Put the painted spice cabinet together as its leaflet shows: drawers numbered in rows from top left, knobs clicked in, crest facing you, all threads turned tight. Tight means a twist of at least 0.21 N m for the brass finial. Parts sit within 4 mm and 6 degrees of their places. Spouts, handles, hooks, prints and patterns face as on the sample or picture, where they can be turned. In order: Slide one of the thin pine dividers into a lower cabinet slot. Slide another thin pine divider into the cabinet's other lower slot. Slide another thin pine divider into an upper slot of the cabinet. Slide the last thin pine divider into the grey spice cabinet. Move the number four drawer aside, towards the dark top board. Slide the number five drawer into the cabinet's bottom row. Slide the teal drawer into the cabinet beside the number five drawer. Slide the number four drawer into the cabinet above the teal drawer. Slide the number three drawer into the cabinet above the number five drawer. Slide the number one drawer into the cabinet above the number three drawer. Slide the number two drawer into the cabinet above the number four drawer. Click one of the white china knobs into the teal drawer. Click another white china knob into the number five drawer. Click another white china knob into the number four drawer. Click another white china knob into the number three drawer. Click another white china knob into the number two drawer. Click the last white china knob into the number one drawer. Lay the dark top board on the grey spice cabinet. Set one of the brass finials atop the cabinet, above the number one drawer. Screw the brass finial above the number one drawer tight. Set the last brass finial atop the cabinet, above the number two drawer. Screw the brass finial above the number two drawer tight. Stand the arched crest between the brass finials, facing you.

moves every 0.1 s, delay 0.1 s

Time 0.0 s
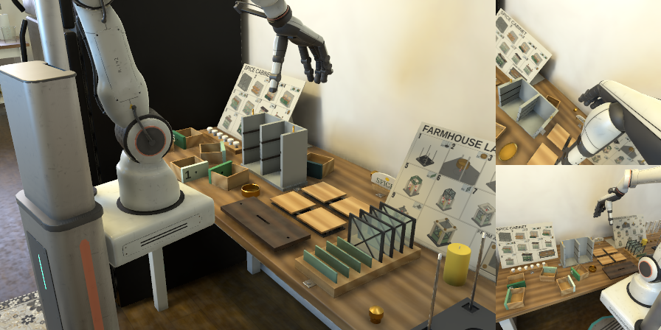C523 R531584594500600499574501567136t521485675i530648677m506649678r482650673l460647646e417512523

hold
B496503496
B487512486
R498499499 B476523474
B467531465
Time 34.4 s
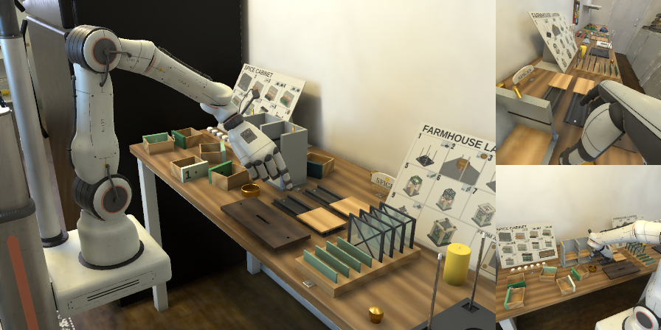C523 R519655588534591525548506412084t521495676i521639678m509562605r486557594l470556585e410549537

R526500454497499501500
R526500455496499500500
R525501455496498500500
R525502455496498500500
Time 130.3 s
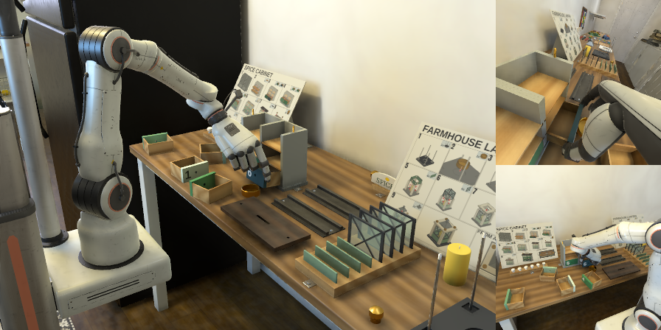C523 R504659609530594518552499414063t522510677i522625678m509565589r486561580l469559572e415551548

R504504502505500492500
R505505503505500493500
R509504505503500496500t503526498
R512502507
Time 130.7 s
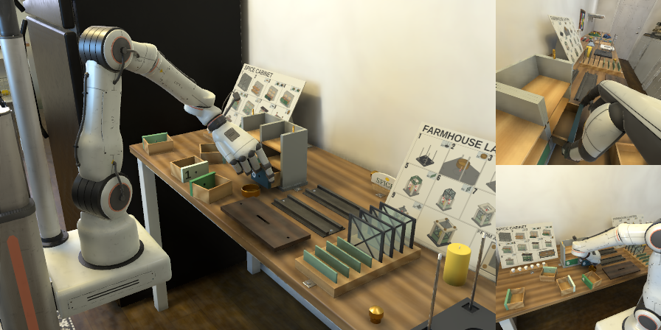C523 R507661611539589523551500414063t522510677i522625678m509565589r486561580l469559572e415551548

R508500505
hold
hold
hold
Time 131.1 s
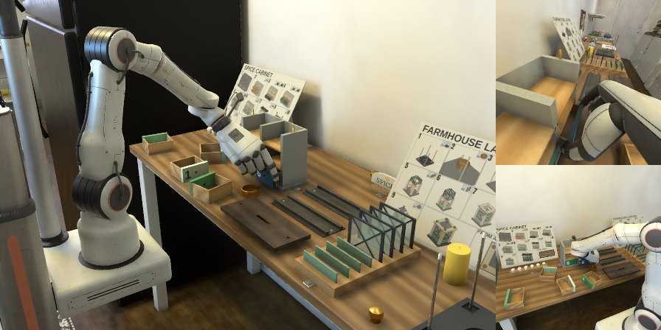C523 R511661613540589524551500414063t523510677i522625678m509565589r486561580l469559572e417551551

hold
Rt501520499i501479499
Rt500507500i500493500
Rt500499500i500501500
Rt500499500i500501500
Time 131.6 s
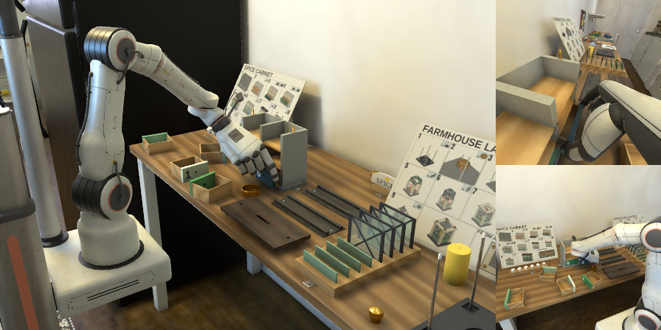C523 R511661613540588524551500414065t523509677i521626678m509565589r486561580l469559572e416551551

Rt500499500i500502500
Rt500498500i500502500
Rt500493500i500505500m500499503r500499502l500499502
Rt499492500i500506500m500499508r500498506
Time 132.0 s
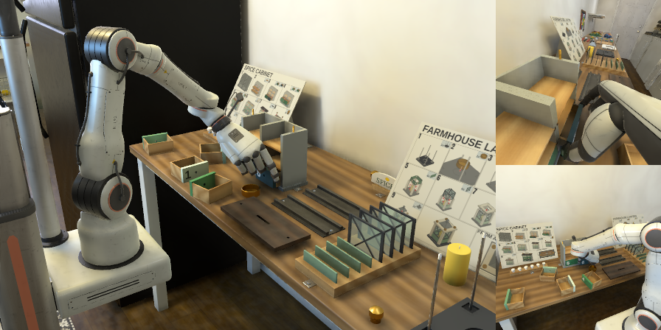C523 R511661613540588524551500414069t523507677i521628678m509564589r486561580l469559572e416551551

Rt499495500i500503500m500499508r500498505l501497507
Rm500500509r500498509l501499504
R499500497m500499508l501498507
R490500490m500499507r500499507l501499506
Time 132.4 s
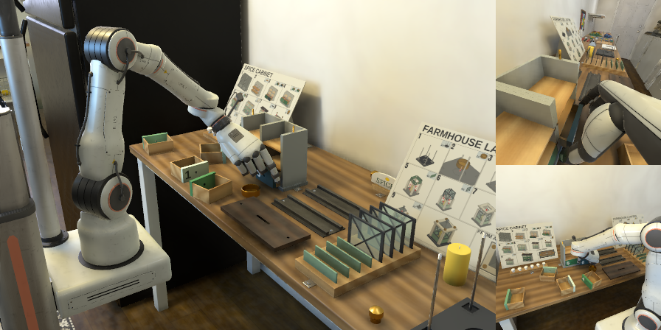C523 R511661613540588524551500414077t522500677i521633678m509563600r486558589l469557578e416551551

R482500481501501500500r500500503l501499505
R490503473503504500500r500500502
R504506470504506500500l500500501
R513507473504507501500
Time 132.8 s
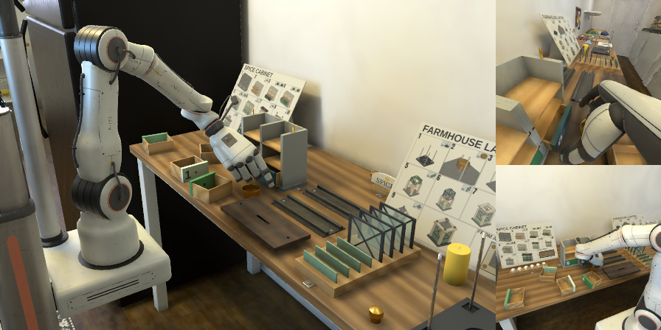C523 R506662606541588525549502413076t522500677i521633678m509562605r486557593l470556584e413550545

R516505480504506501500
R516503492
R514501503
R512500508
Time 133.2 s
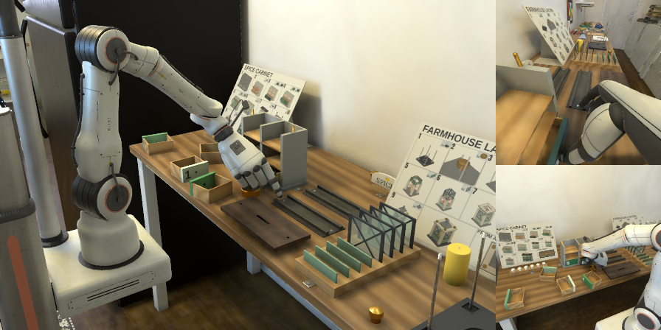C523 R513665598542587527543507410076t522500677i521633678m509562605r486557594l470556584e414550543

R512499507
R510499505
R508499504
hold
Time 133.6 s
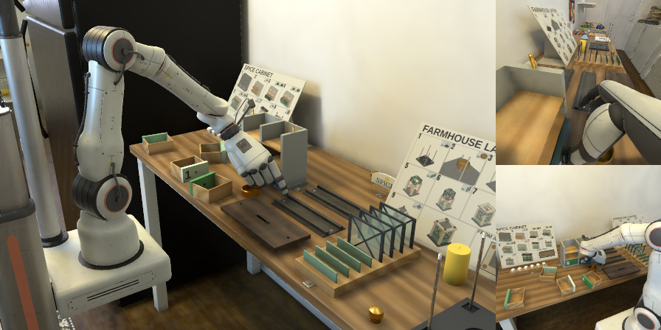C523 R517665601541587527543507410076t515500676i521633678m509562605r486557594l470556584e417551547

R503500503t509500501
R502500502t512500501
Rt513500501
Rt514500501
R500500500t516500501
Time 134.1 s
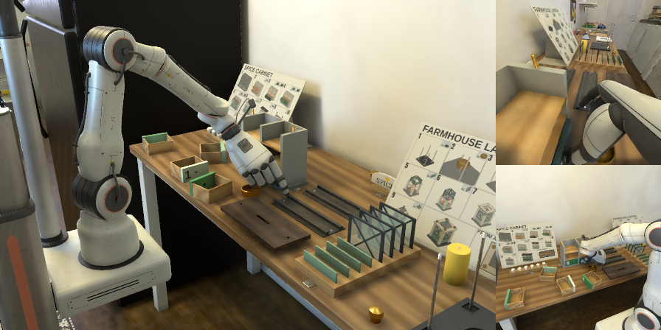C523 R518665601541587527544507410075t514501676i521633678m509562605r486557594l470556584e417551547

R498500498t517500500
R500499495t516500500
R502499492t506500500
R504500490t496499500
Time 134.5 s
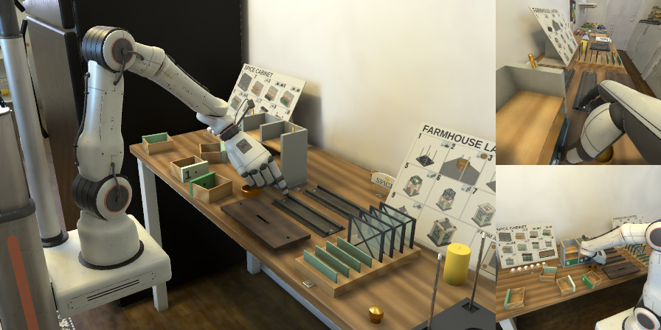C523 R517665600542587527543507410075t529501677i521633678m509562605r486557594l470556584e417551546

R505499489t493500500
R506499489t493500500
R506499489
R506499492
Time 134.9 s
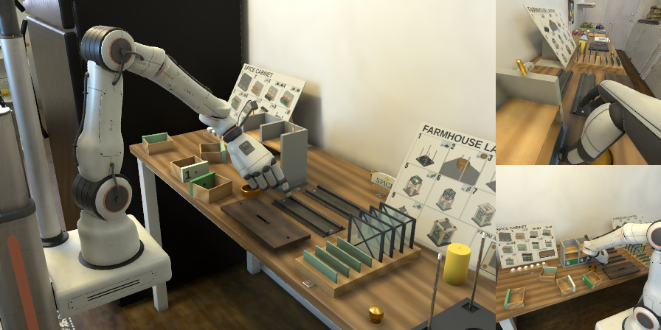C523 R520665596542587526543507410075t524501677i521633678m509562605r486557594l470556584e417550545

R507499495t499500500
R506499499
R505500502
hold
